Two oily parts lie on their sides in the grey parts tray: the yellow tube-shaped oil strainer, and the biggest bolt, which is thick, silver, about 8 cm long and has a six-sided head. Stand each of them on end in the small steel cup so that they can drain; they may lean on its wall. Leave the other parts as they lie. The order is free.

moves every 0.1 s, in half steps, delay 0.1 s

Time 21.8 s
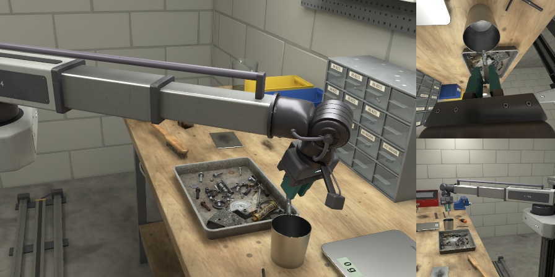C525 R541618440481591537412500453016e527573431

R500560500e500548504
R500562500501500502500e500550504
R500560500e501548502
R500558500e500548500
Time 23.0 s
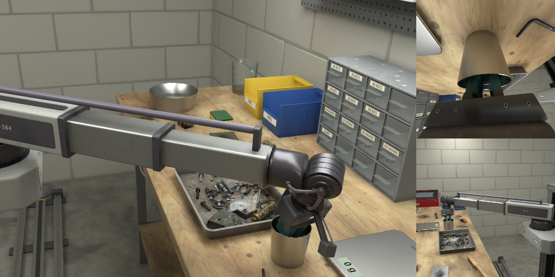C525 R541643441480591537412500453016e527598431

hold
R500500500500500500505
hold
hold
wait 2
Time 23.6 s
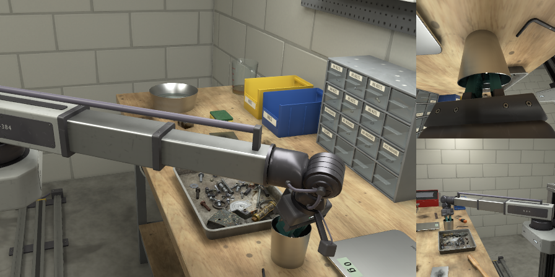C525 R541642440480591537412500453021e527598431

hold
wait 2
R500496500
R500484500e500484500
R500468500e500468500
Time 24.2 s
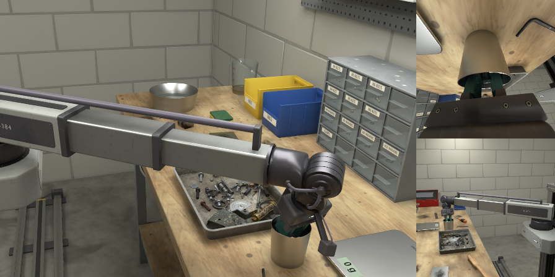C525 R541642440480591537412500453021e527598431

R500454500e502458499
R500450500e500452500
R500458500e500458500
R500476500e500476500
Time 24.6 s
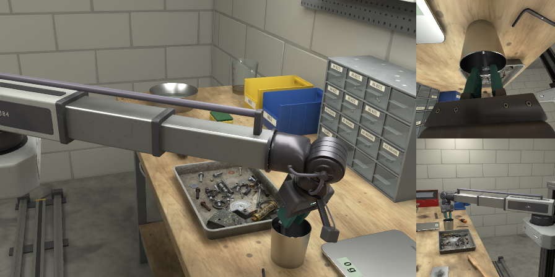C525 R541633440480591537412500453021e527590431

hold
hold
hold
B500505500
B500518500
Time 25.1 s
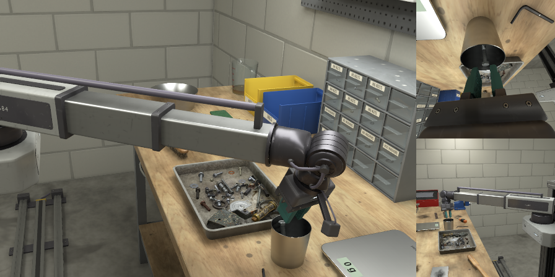C525 R541631441480591537412500453021e527587431

B500533500
B501547500
B501555500
B500558500
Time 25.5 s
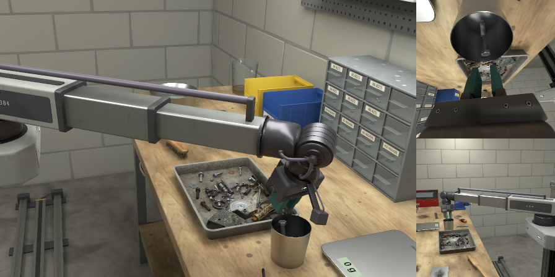C525 R537631452480591537412500453021e523587443

B500555500
B501547500
B501535500
B500519500
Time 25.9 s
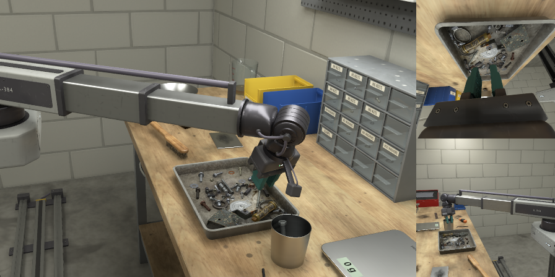C525 R530631475480591537412500453021e516587466

hold
hold
hold
hold
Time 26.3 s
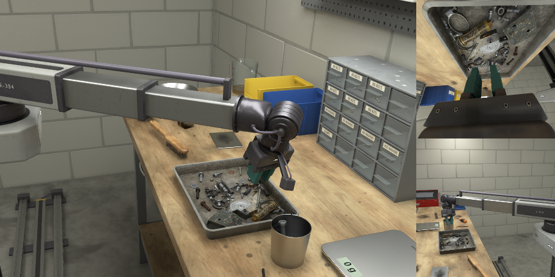C525 R528632479480591537412500453021e515587470

hold
hold
R502504499490508507509
R504506500479518516500
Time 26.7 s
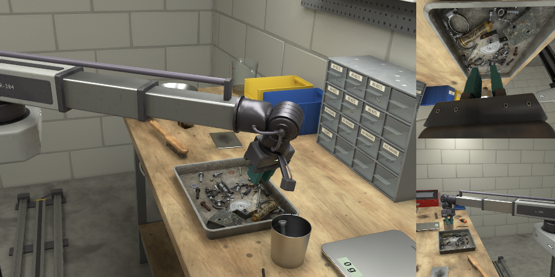C525 R528632479480591537412500453021e515587470

R507508501468526521500
R510508502460532524500
R509506500453536523500
R509502500451538522500
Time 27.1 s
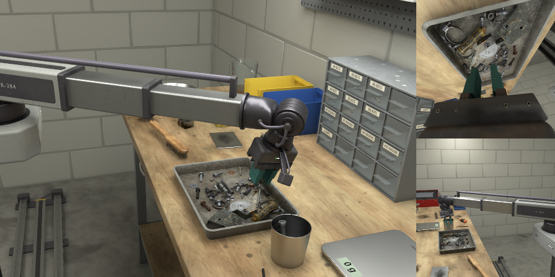C525 R530633479473594523407481469027e519587476

R509498500451538518500
R509494500449538514500
R511492500448538510500
R511488500447538508500
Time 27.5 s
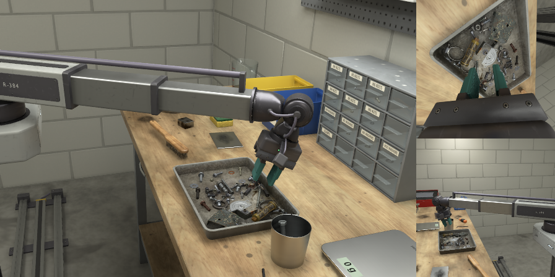C525 R531633479464593499407464504030e525587486

R511484500447536504500
R512480501445536500500
R512478501444536497500
R512474501442536493500
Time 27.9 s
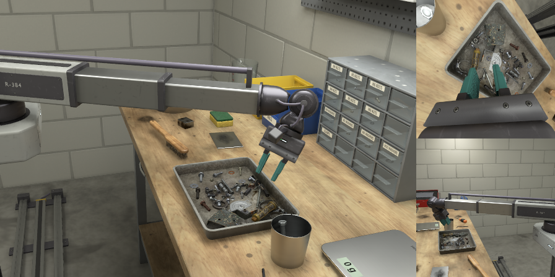C525 R534630479458587475414470541030e529587496

R511470500440534489500
R512468501441534487500
R510470502450528485500
R507474501459522487500
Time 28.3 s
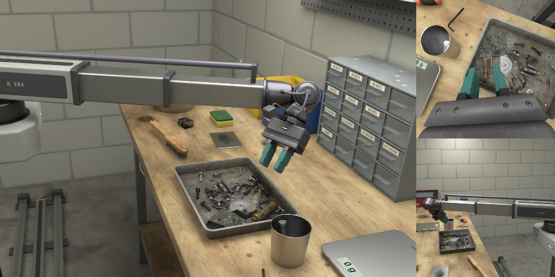C525 R536624479455576453426498567030e533587506

R504484500475512494500
hold
hold
hold
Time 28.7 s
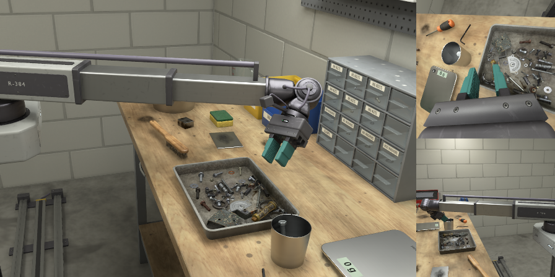C525 R537621480454569444434516573030e534587510

R499500498500500500500
R501500497500502500500
hold
hold
hold
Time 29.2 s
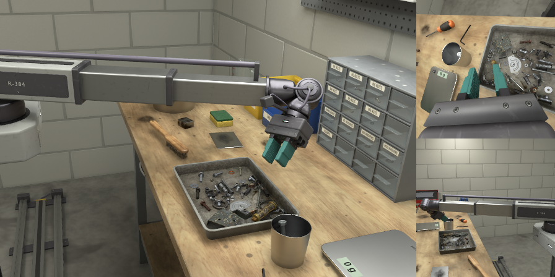C525 R537621479454569444434516574030e535587509

R500502500
R500508500
R500520500e500520500
R500536500e499534498
R500552500e499544498
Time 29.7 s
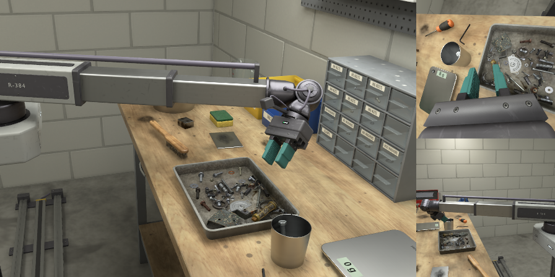C525 R537622479454569444434516574030e535589509

R500562500e496550495
R500562500e497550497
R500560500e499548498
R500558500e499548498
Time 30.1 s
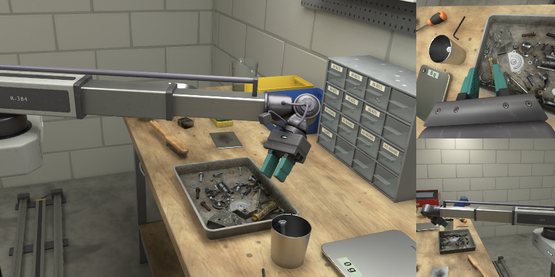C525 R537633479455570445434515574030e534598509

R500556500e500548500
R500556500e500548500
R500556500e500548500
R500554500e500548500
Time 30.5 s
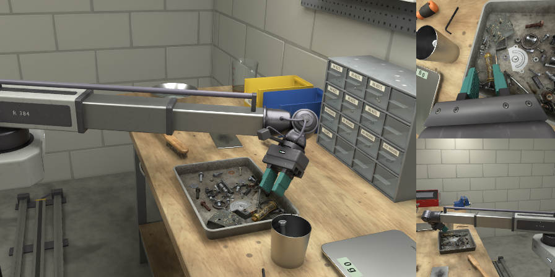C525 R537643479455570445434515574030e534608509

R500546500e503548503
R500530500e503536503
R500514500
hold
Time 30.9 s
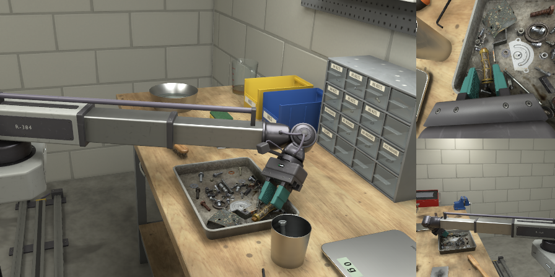C525 R537651479454569444434516574030e535618509

hold
hold
R500500500500500500497
R500500500500500500496
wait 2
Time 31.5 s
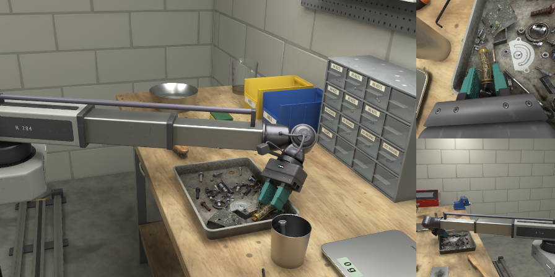C525 R537651479454569444434516574030e535618509

R500500500500500500497
hold
R500500500500500500497
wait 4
R500492500e500492500
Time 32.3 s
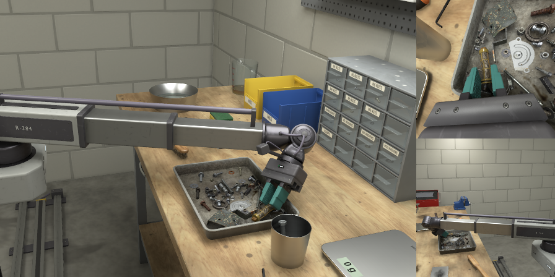C525 R537651479454569444434516574023e535618509

R500480500e500480500
R500464500e500464500
R500452500e501456502
R500442500e503452503
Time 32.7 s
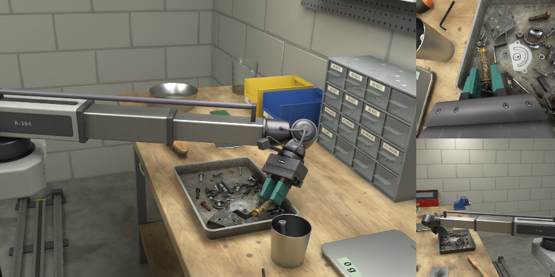C525 R537647479454569444434516574023e535614509

R500436500e504450505
R500442500e503452503
R500442500e501452502
R500444500e500452500
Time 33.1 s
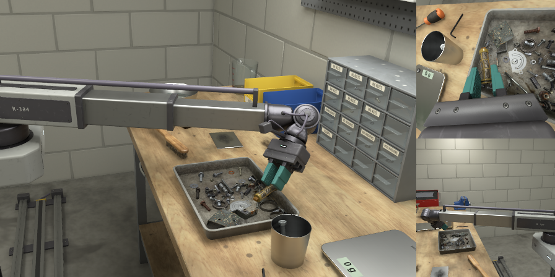C525 R537636479453568443434516573023e535604510

R500442500e501452502
R500444500e500452500
R500442500e500452500
R500442500e500452500
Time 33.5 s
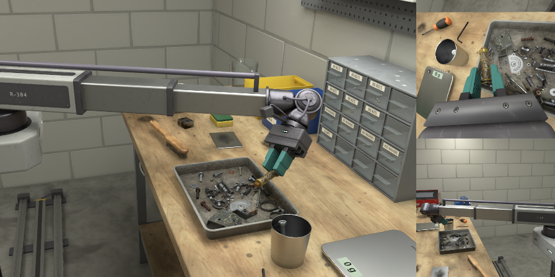C525 R537625479453567443434516573023e535592510

R500444500e500452500
R500444500e500452500
R500444500e500452500
R500446500e500452500
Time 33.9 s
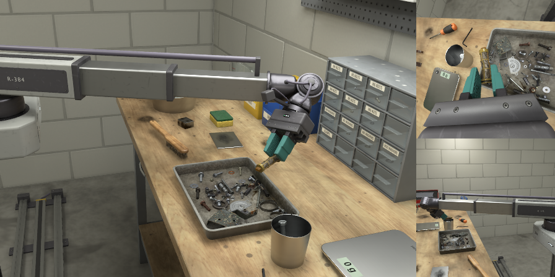C525 R537616479453567443434516573023e535584510

R500454500e498452496
R500466500e497462497
hold
R500498500
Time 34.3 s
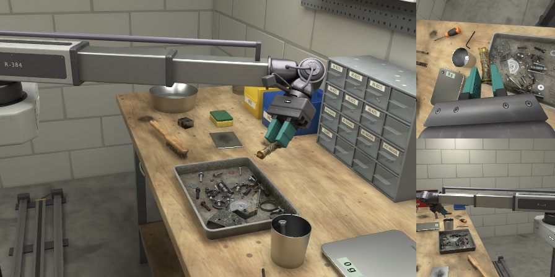C525 R537608479454569444434516574023e535575509

hold
hold
hold
R501506487496508486500
R503514472493518470500
